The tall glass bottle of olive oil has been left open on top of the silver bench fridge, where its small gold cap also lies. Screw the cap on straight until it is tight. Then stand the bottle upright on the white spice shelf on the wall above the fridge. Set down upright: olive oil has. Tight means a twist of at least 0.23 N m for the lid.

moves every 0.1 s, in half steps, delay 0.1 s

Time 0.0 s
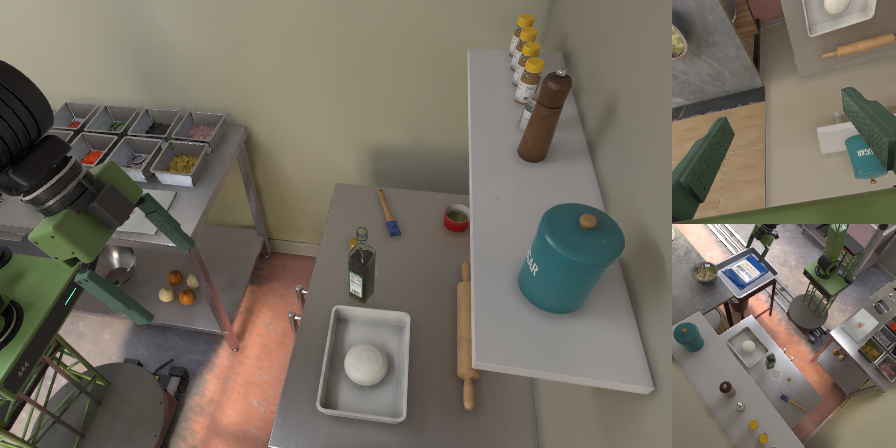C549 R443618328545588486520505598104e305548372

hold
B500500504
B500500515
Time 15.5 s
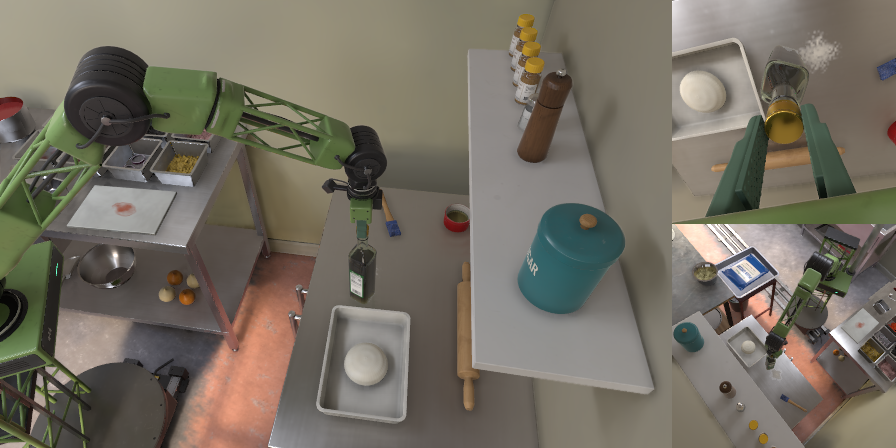C549 R506717428501600500509500600031e403604410

hold
hold
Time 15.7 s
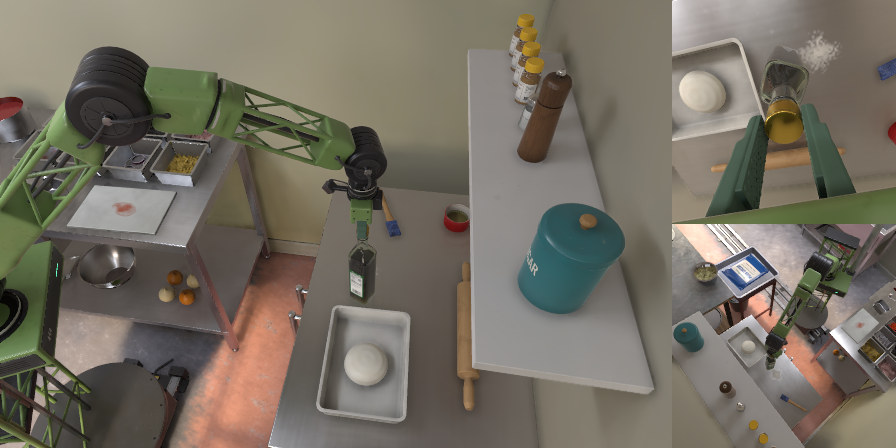C549 R507717428500600500509500600031e403604410

R500506500500502500500
R500514500500506500500
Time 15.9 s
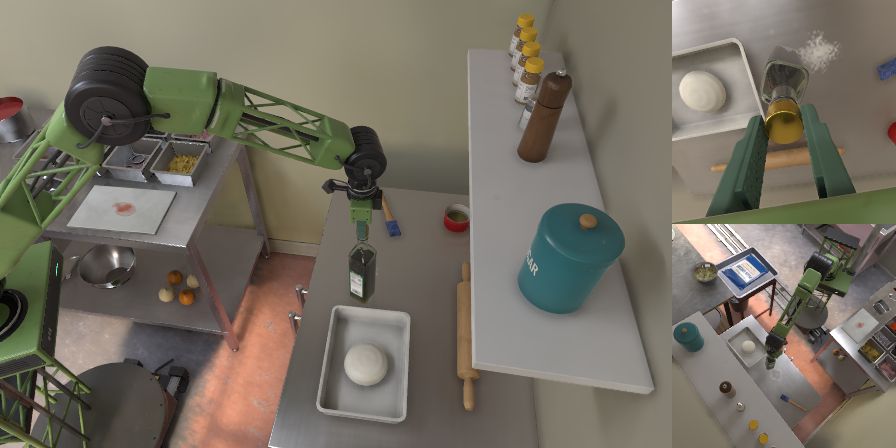C549 R507718428500600500510500600031e403604410

R500512500500518500500
R500506500500534500500
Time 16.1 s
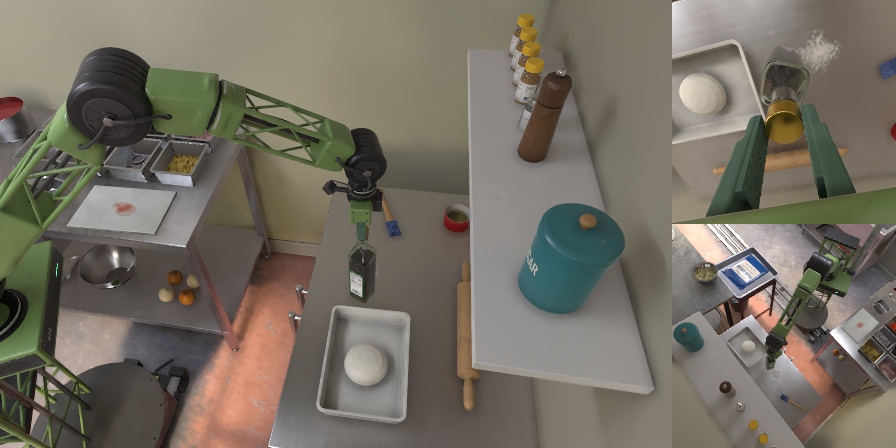C549 R506718428500600500516500599031e404605410

R500506500500556500500
R500506500500572500500
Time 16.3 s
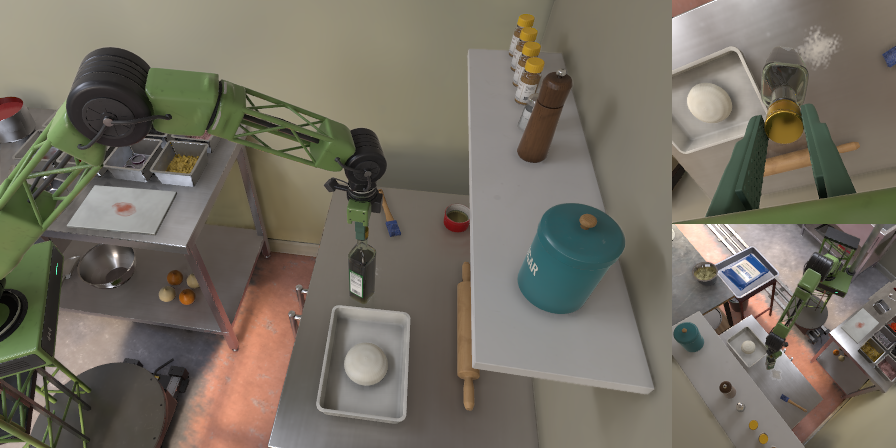C549 R506718428500600500541500591031e404605410

R500508500500580500500
R501508498500584500500
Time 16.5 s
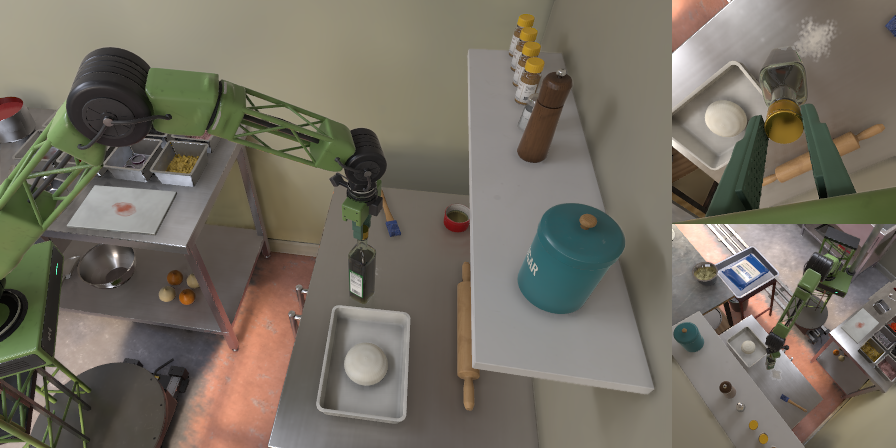C549 R506718428500600500560500580031e404605410

R501508498500584500500
R500508500500584500500
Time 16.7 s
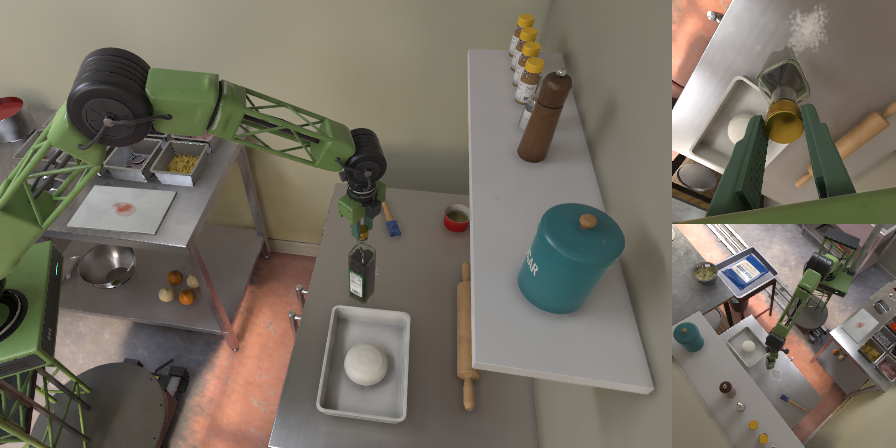C549 R506718428500600500582500557031e404605410

R502508501500584500500
R502508501500582500500
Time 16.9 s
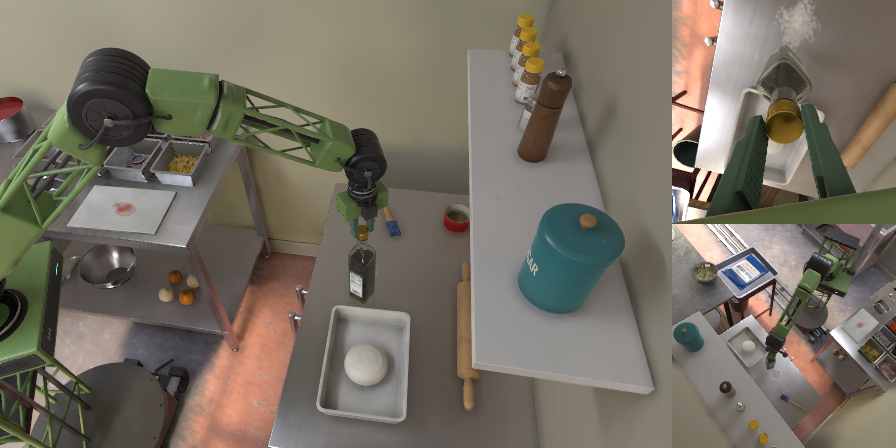C549 R506719428500600500596500530031e404605410

R500508500500582500500
R500508500500584500500
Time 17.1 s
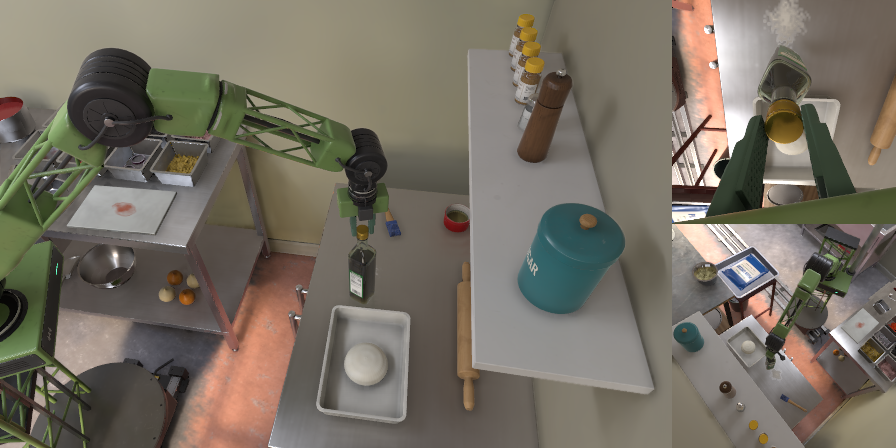C549 R507719428500600500600500500031e404605410

R500508500500584500500
R500508500500584500500
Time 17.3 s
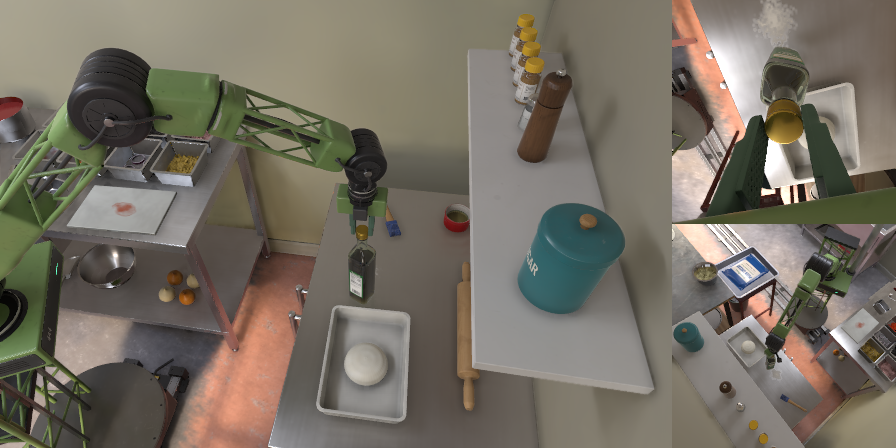C549 R506719428500600500592500462031e404605410

R500508500500584500500
R500510500500584500500
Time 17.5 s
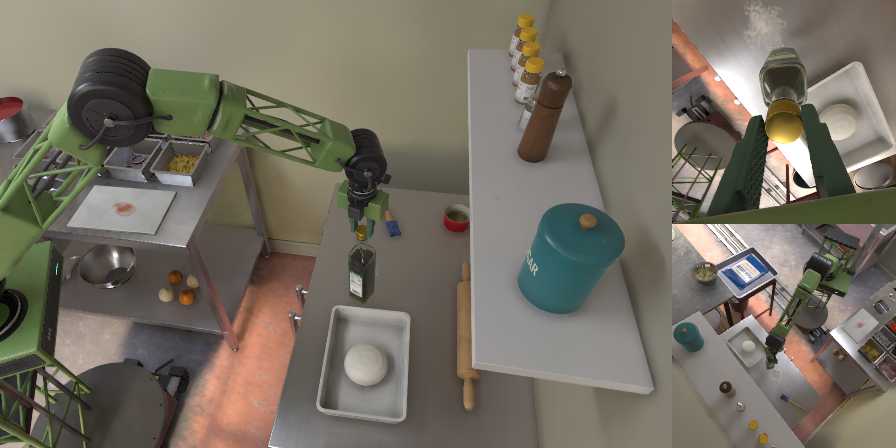C549 R506719428500600500581500441031e404605410

R500510500500582500500
R500510500500582500500
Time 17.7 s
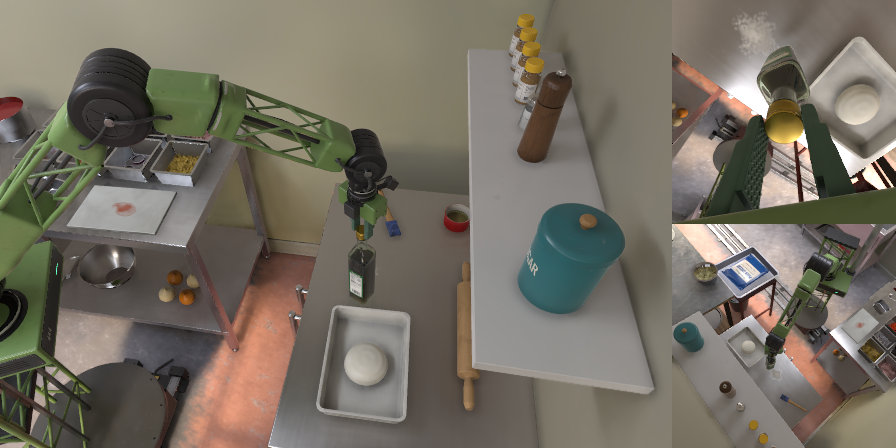C549 R506719428500600500560500420031e404605410

R500510500500584500500
R500510500500584500500
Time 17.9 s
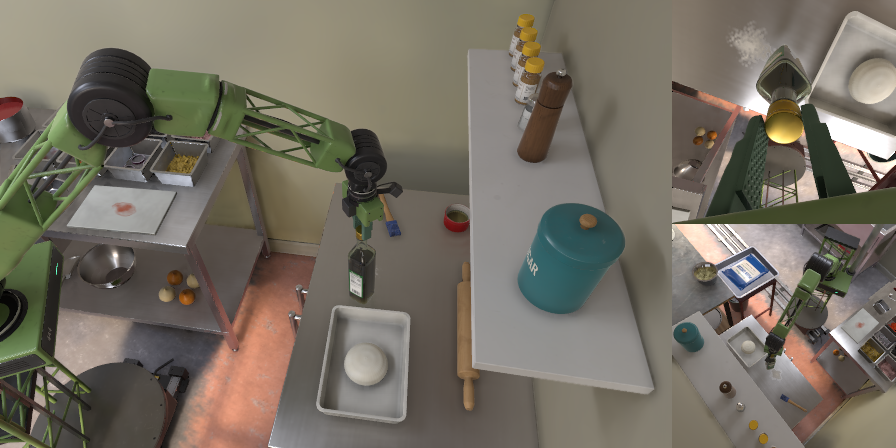C549 R506719428500600500532500405031e404605410

R500510500500584500500
R500510500500584500500
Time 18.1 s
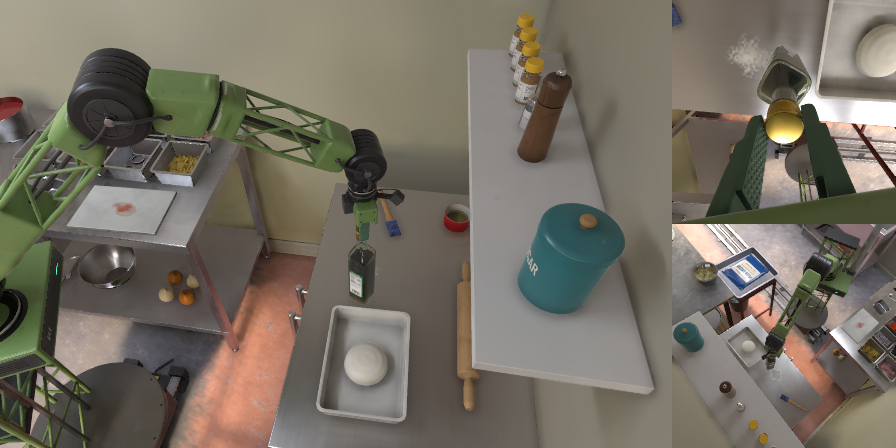C549 R506719428500600500502500400031e404605410

R502510501500584500500
R502510501500582500500
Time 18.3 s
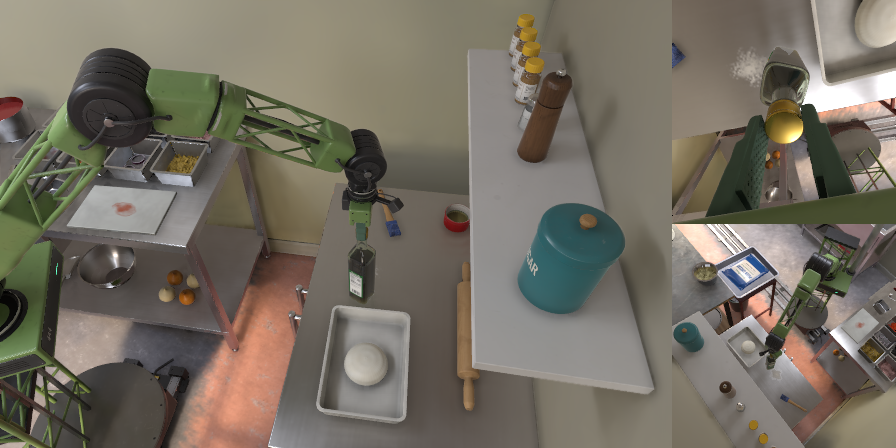C549 R506719428500600500471500404031e404605410

R500510500500582500500
R500512500500584500500
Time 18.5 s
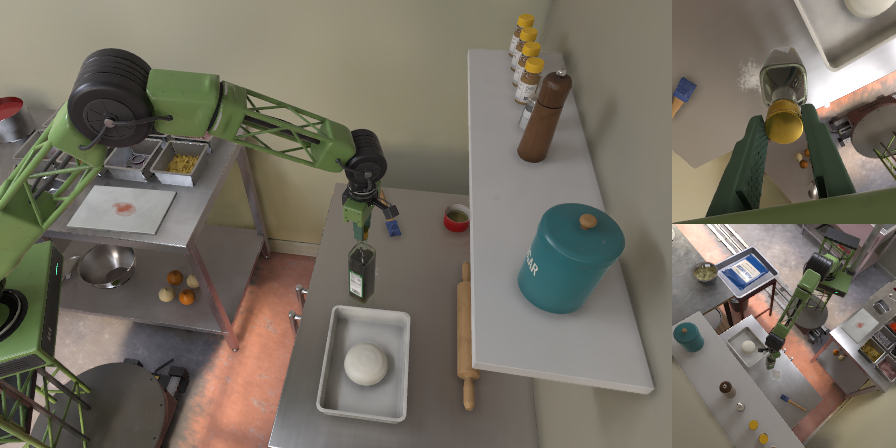C549 R506719428500600500444500417031e404605410

R500516500500572500500
R500522500500554500500
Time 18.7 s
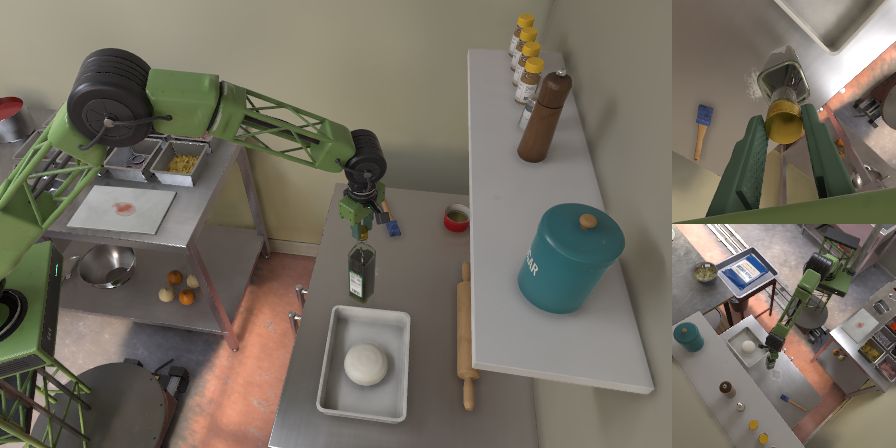C549 R506719428500600500423500436031e404605410

R500530500500542500500
R502538501500540500500
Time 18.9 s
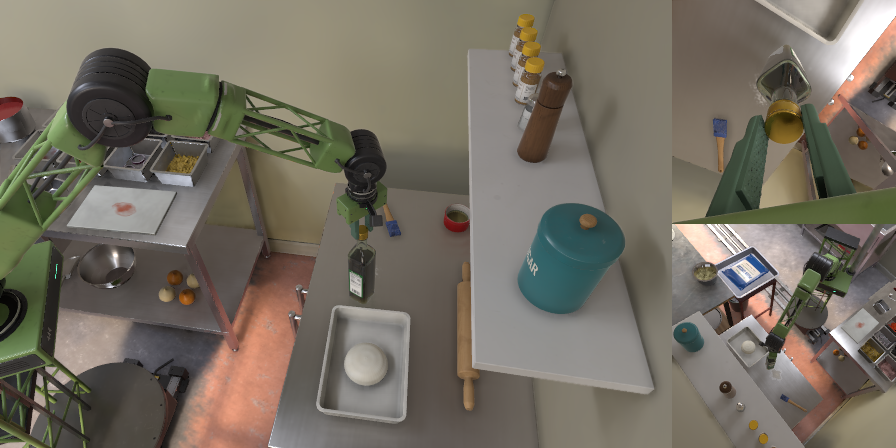C549 R506719428501600500412501452031e404605410

R502540501499550502500
R502540501500564503500
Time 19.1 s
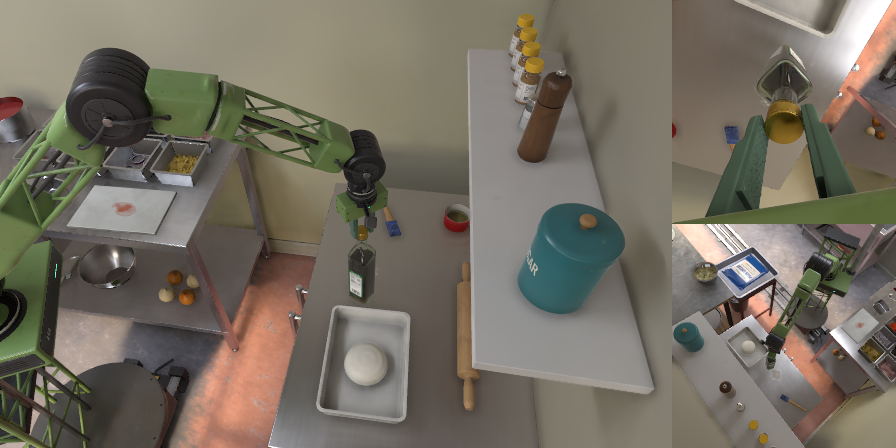C549 R506719428501600500405500470031e404605410

R502538501500570503500
R503536500500566500500
